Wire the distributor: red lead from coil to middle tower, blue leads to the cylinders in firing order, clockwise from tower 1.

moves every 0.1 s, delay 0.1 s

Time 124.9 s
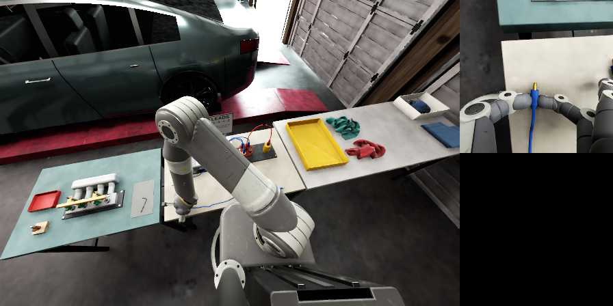C557 R429731303468595504492493599008t500481655i530611668m500512656r470620661e470570318

Rt500514494i500493504m500482491r500492506
Ri500493504
Ri500495503
Ri500494503r500492506
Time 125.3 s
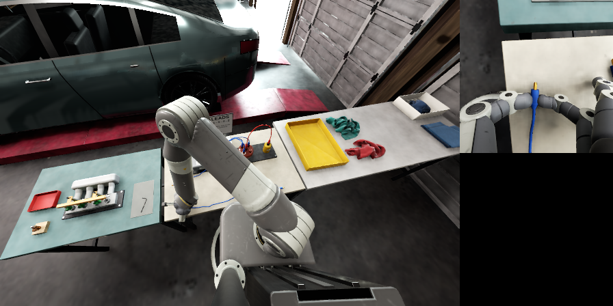C557 R429731303467594504491493599007t500482656i530604672m500512657r470619662e470570318

Ri500508495m500481489r500507494
Ri500514491r500512489
Rr500512489
Ri500512491r500506494
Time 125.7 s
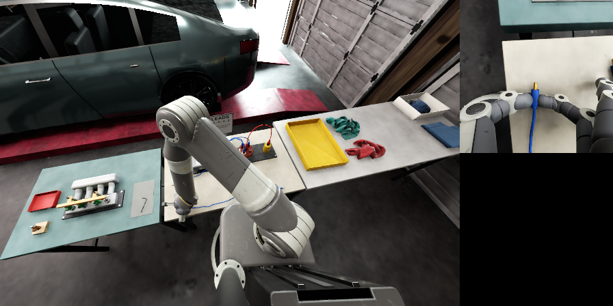C557 R429731303467594504492493599007t500482656i530614666m500512657r470628654e471570318

Ri500509493r500499501
Ri500508493r500497503
Ri500507494r500497503
hold
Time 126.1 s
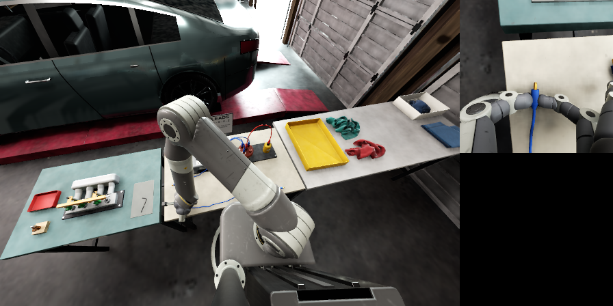C557 R429731303467594503492494599007t500482656i530624658m500512657r470626656e471571319

hold
hold
R500499500
R500494500
R501487503501498500500
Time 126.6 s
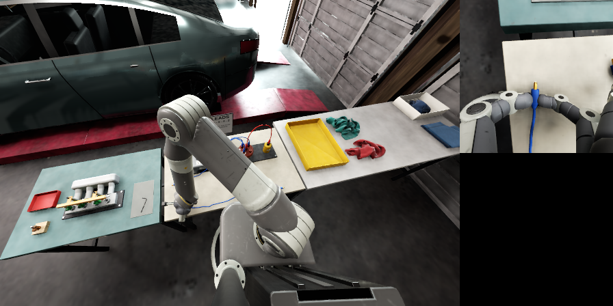C557 R430730303468595503492494599007t500482657i530626656m500512658r470625656e472569318

R502482507503495501500
R504482513506490503500
R505485519509486503500
R507486523512483503500
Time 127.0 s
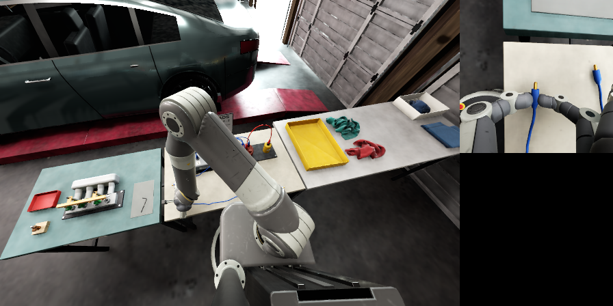C557 R431723309464593507478485596007t500482657i530626656m500512658r470625656e477563317

R507487526514482504500
R507488527515481504500
R508489527516481503500
R508488528517482503500
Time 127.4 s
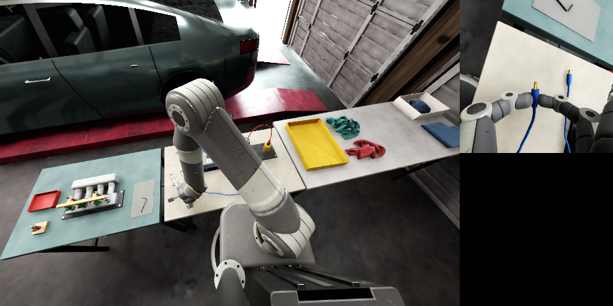C557 R434717321456588516454462580007t500482657i530626656m500512658r470625656e481559317

R508488527517483503500
R509489527518483502500
R510489527518484502500
R512490525519484501500
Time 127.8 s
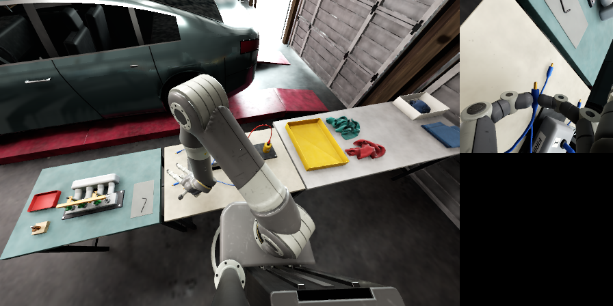C557 R438712333447581526437442553007t500482657i530626656m500512658r470625656e483557318

R514491525519485500500
R516493523519486500500
R517493522519487500500e495509504
R517494521519488500500
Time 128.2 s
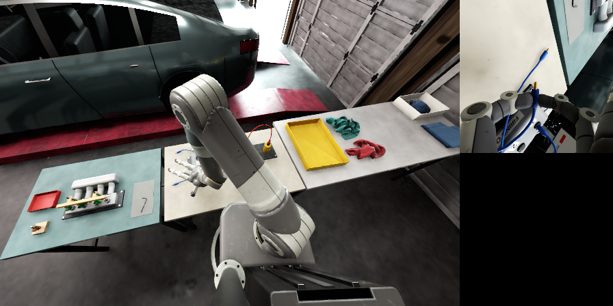C557 R444708343440572535429432519007t500482657i530626656m500512658r470625656e482559319

R517494520518488499500
R518494521519489498500
R518494521519489498500
R517495521520490498500
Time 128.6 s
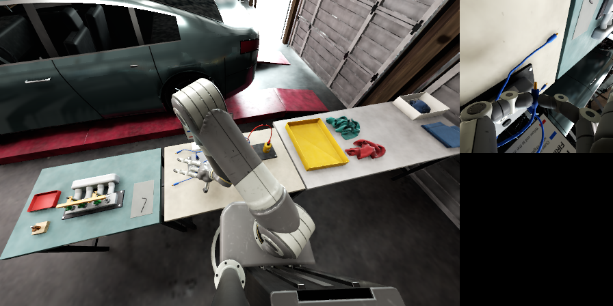C557 R452705353434562543427433486007t500482657i530626656m500512658r470625656e481564323

R517495522521490497500
R517494522521490497500
R516494522521490496500e498519513
R513495522522491495500e496520511
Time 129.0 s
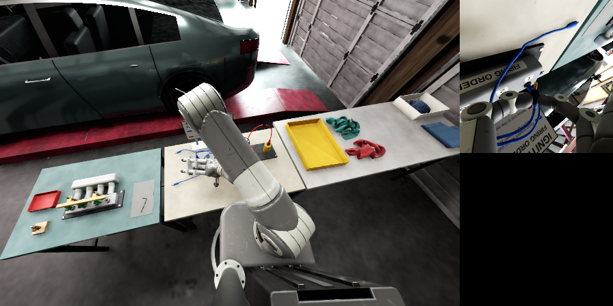C557 R459702362430551550429446455007t500482657i530626656m500512658r470625656e480572329

R508496522523492495500e497521511
R505496523523492495500
R504496523523493494500
R503496522523494494500
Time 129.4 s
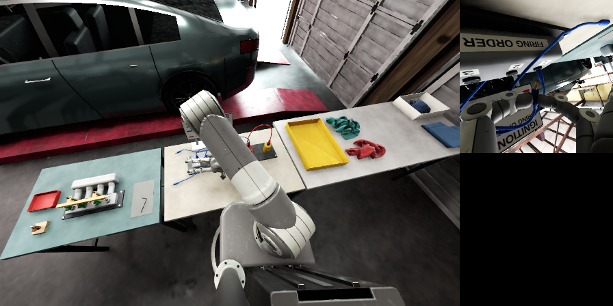C557 R462700373427539556433473431007t500482657i530626656m500512658r470625656e479580333

R502497520521494494500
R501498517518496494500
R501498513514498496500
R501499507507499498500
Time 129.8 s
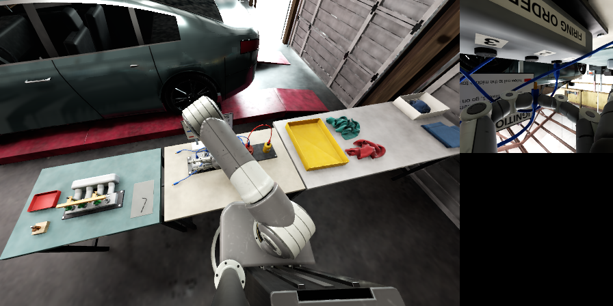C557 R462699380426529560436498423007t500482657i530626656m500512658r470625656e479586336

hold
hold
R500500499500500500500
hold
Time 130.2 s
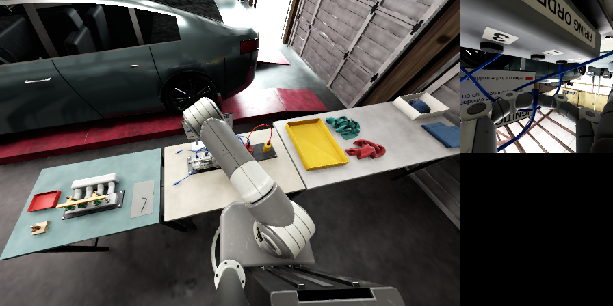C557 R462699381426528561437500423007t500482657i530626656m500512658r470625656e479587337

hold
hold
hold
hold
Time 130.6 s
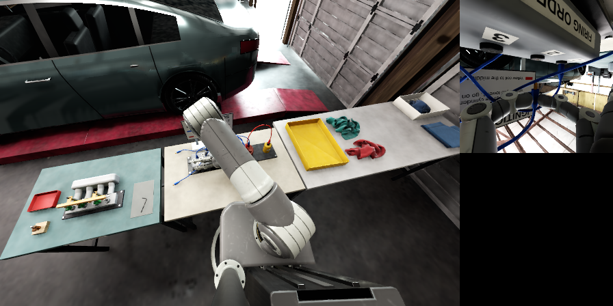C557 R462699381426528561437500423007t500482657i530626656m500512658r470625656e479587337

R500505500500500499500
R500511500e495511501
R500514499500500499500
R500513499
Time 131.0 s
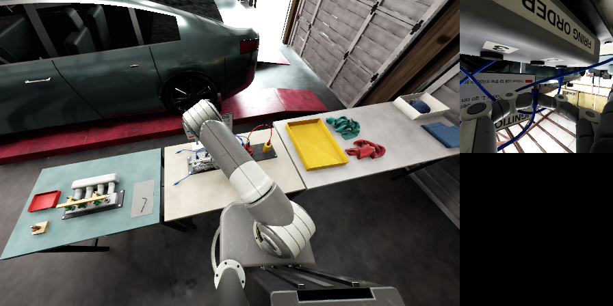C557 R462703381426529561437501422007t500482657i530626656m500512658r470625656e478591337

R501508499500500499500
hold
hold
hold
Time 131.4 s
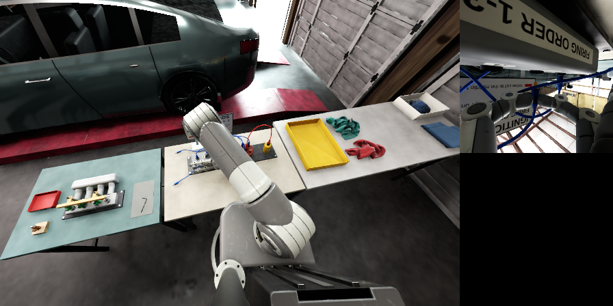C557 R462705380426530561437501422007t500482657i530626656m500512658r470625656e477592338

hold
hold
R500499500
hold
R500499500
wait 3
R499500500500505500500
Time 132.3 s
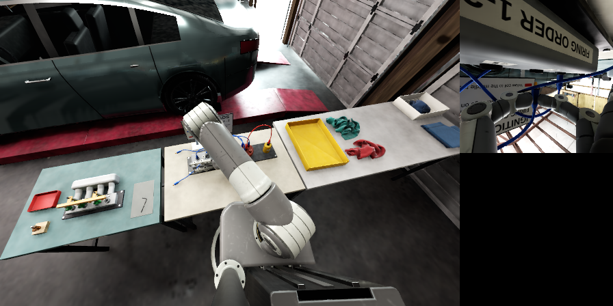C557 R462705380426530561437501422007t500482657i530626656m500512658r470625656e477592337

R499500500500511501500
R498501499501513501500
R499501499501512501500
R500500499500508500500
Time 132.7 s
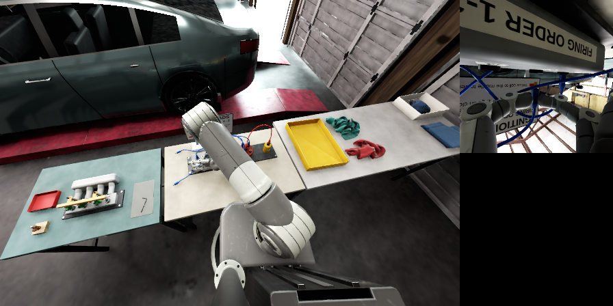C557 R462705381436529571426501433007t500482657i530626656m500512658r470625656e477591336

R500500500500503500500
R500500500
hold
hold
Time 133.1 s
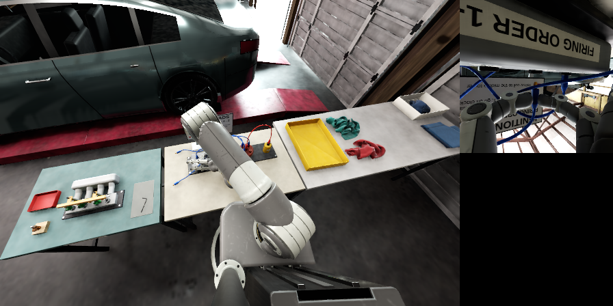C557 R462705381439528574423501437007t500482657i530626656m500512658r470625656e476591336

hold
R501494500500494500500
R501488500501488500500
R502484500501484500500
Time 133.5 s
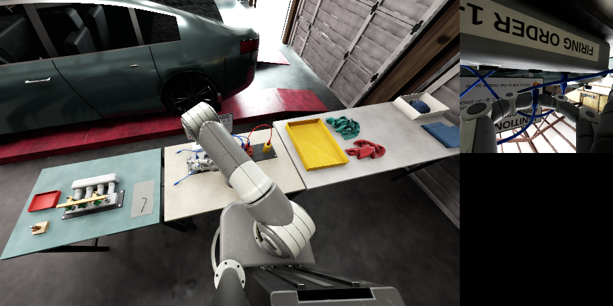C557 R462703381435528571427501432007t500482657i530626656m500512658r470625656e478589337

R502482501501483500500
R501483501501484501500
R501487500501486501500
R501492500501492500500e501500500
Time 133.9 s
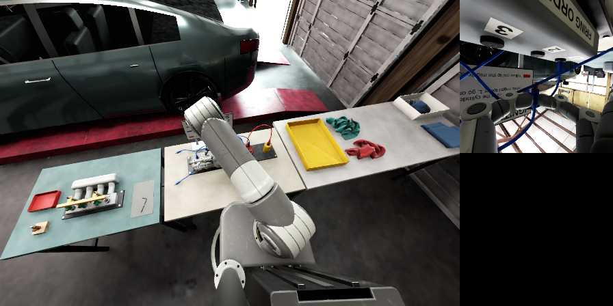C557 R462696380420527553445501417007t500482657i530626656m500512658r470625656e481586338

hold
hold
hold
hold
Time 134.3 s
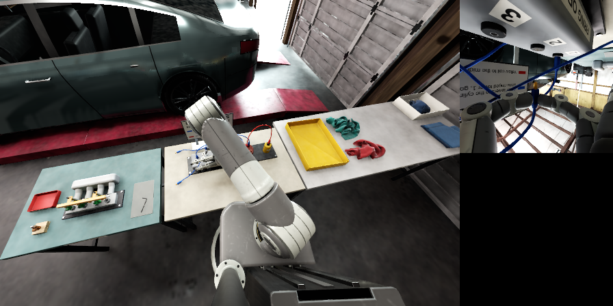C557 R462695380418526550449502414007t500482657i530626656m500512658r470625656e480586338

hold
hold
hold
hold
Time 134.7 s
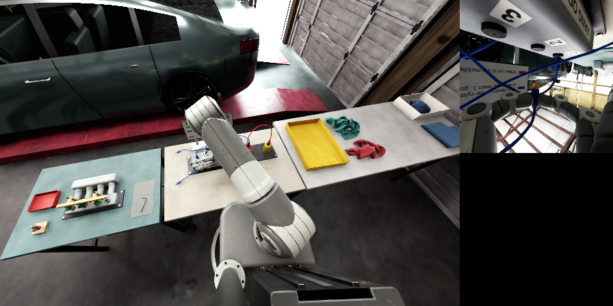C557 R462695380418526550449502414007t500482657i530626656m500512658r470625656e480586338

hold
R500501500
R502505498499501500500
R504510496499503499500
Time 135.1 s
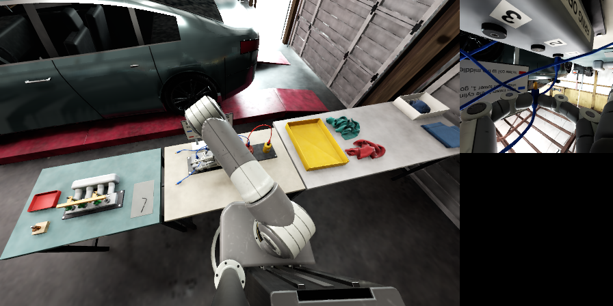C557 R463696380418527550448501415007t500482657i530626656m500512658r470625656e481587338

R504515496498505498500
R502518498498506498500
R500517500498505498500
R498515502498504498500
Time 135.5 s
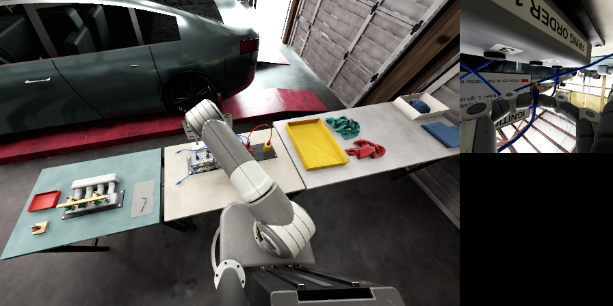C557 R464703379423530556442501419007t500482657i530626656m500512658r470625656e479591339

R497510503
R496506503
R497502502
hold
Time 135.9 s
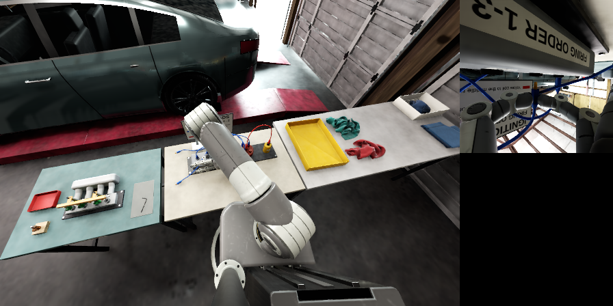C557 R462706380424531557440501420007t500482657i530626656m500512658r470625656e478593338

R500500500
hold
hold
hold
R500501500500501500500
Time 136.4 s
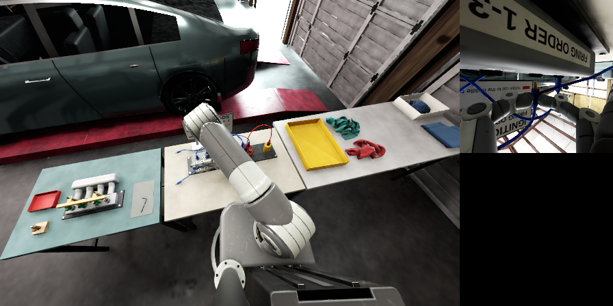C557 R462706380424532557440501420007t500482657i530626656m500512658r470625656e478593338

R500502500
R500503500501501501500
R500504500
R500505500500500500500
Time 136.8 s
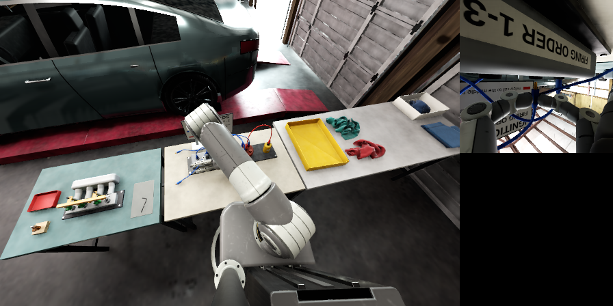C557 R462708380425530558439501421007t500482657i530626656m500512658r470625656e478595339

R500504500
R500503500
hold
R500502500
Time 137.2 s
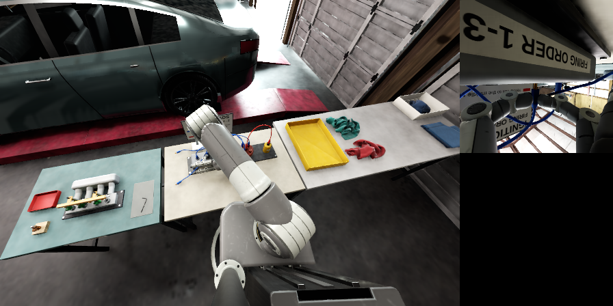C557 R462709380424531558439501421007t500482657i530626656m500512658r470625656e478596339

hold
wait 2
R500504500
R500506500
R500507500
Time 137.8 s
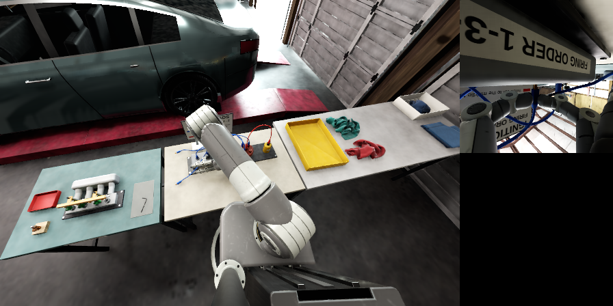C557 R462710381425531558439501421007t500482657i530626656m500512658r470625656e478597340

R499508501e497508500
R499509501
R499509501
R500508500
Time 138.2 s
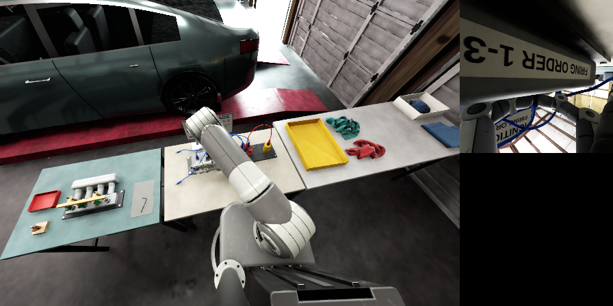C557 R462712381424530558439501421007t500482657i530626656m500512658r470625656e478599340

R500507499
R501505499
R502503499
hold
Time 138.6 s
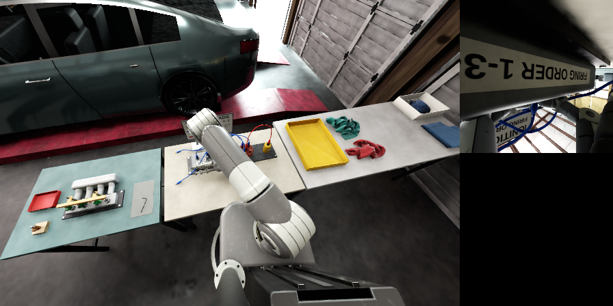C557 R462713381424530558439501421006t500482657i530626656m500512658r470625656e478600341

R501503499
R500503500
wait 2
R500508500
R501512499
R500512499
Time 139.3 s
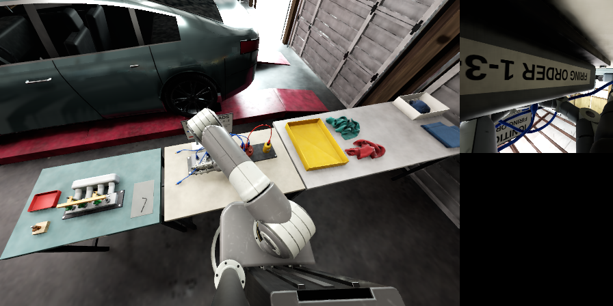C557 R462713381424529558440502420007t500482657i530626656m500512658r470625656e478601342

R500512500
hold
hold
R500507500
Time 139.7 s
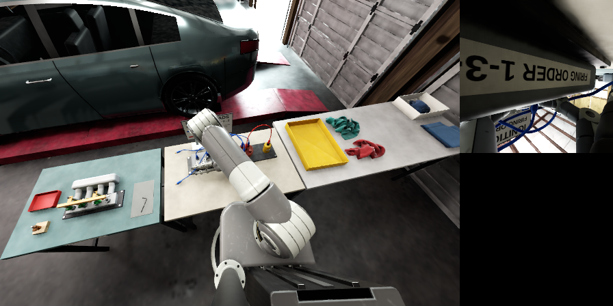C557 R462713381424530558440502420007t500482656i530626656m500512658r470625656e478601342

R500502500
R500500500
hold
R500499500
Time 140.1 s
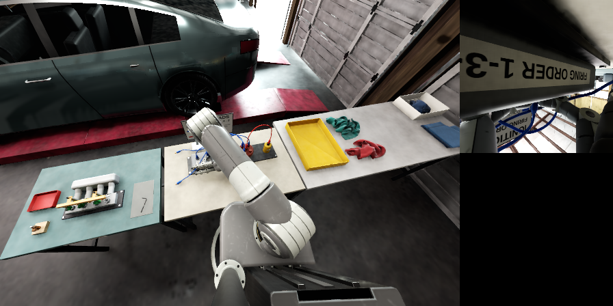C557 R462713380425531558439501421006t500482657i530626656m500512658r470625656e478600340

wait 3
R499499500
hold
hold
R499501500
R500503500
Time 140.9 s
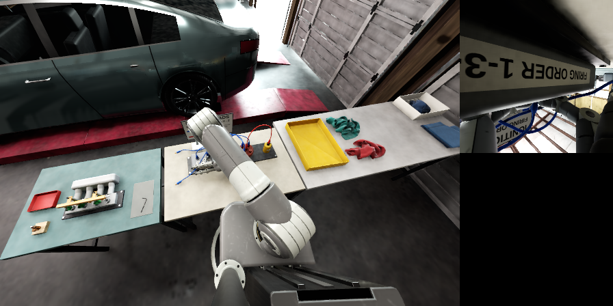C557 R462713380425531558439501421006t500482657i530626656m500512658r470625656e478600341

R500504500
R500505501
R499504501
R498503501
R499504501
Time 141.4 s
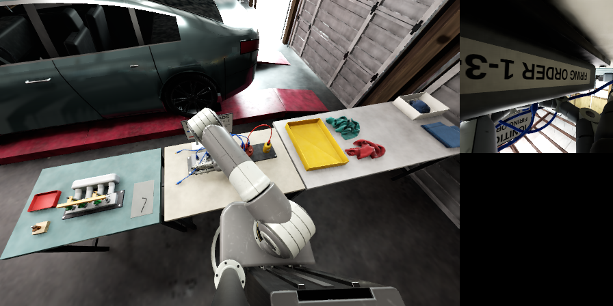C557 R462713381425530558439501421007t500482657i530626656m500512658r470625656e478600341

R500505500
R501505499
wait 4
R500505500
hold
hold
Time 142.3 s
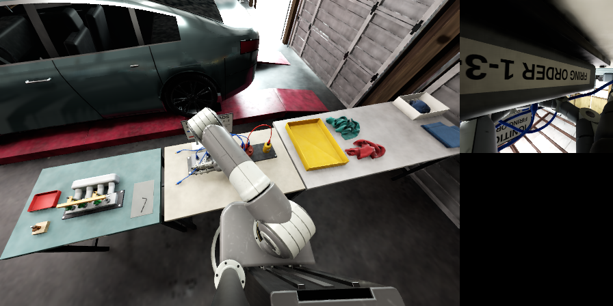C557 R462713381424530558439501420006t500482657i530626656m500512658r470625656e478600341

R500509500
R501513499
R501514500
R500514500
hold
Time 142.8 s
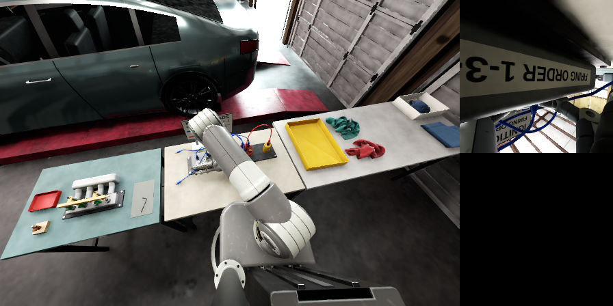C557 R462713381424529558440502420007t500482656i530626656m500512658r470625656e478601342

hold
R500508500
R500502500e498499498
R500500500e498499498
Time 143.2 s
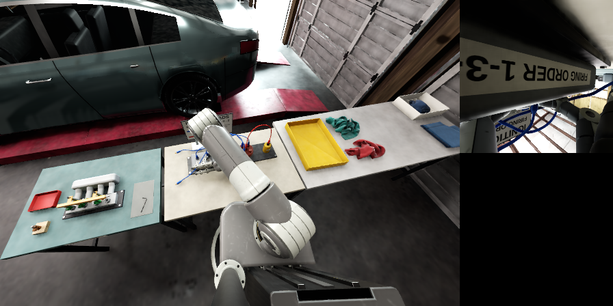C557 R462713381424530558439502420007t500482656i530626656m500512658r470625656e478600341

hold
R500499500
hold
hold
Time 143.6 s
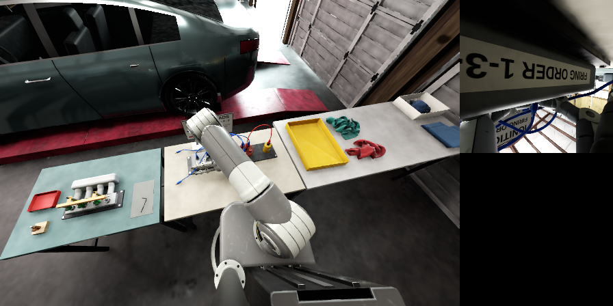C557 R462713380425531558439501421006t500482657i530626656m500512658r470625656e478600340

Rt500506496m500490494
Rt500500499m500499500
Rt500498500m500501500
Rt500497500m500503500
Rt500496500m500505500
R500501500t500493501m500509501
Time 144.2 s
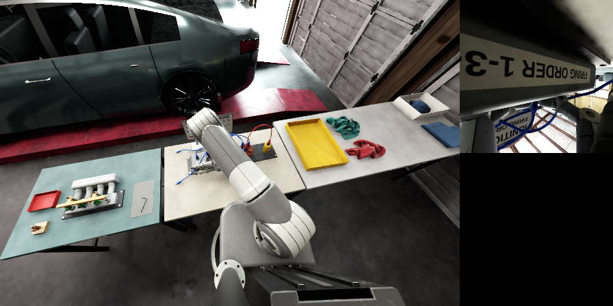C557 R462713381424531558439501421010t500481656i530626656m500514658r470625656e478600340

Ri500499501m500508501
Rt500496501m500506501
Rm500503501
Ri500499501
